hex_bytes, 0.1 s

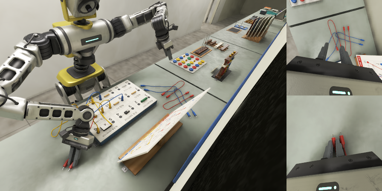R -223 655 279, -17 74 -65, -97 0 25, 11. L 195 410 819, 45 88 15, 31 0 -95, 37. Base. Camera 1470, 7 67 74, 99 -11 0

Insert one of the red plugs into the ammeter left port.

8637F77787FB7ED7FFFFF800800800800800800AA8800800800
